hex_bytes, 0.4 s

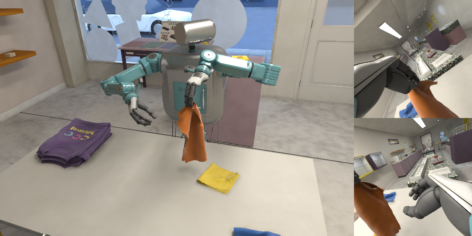R -135 532 976, 82 47 -34, -38 -2 -93, 30, tips 15 24 124, 21 69 126, 4 69 125. L 32 440 917, -22 90 -39, 26 44 86, 0, tips 15 -45 122, 22 -53 125, 5 -54 124. Base. Camera 1618, -2 48 88, 100 4 0

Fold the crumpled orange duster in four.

800800800800800800AFB800800800800800800800800800800800800800800800FFF8008008008008008008008008007E8783800
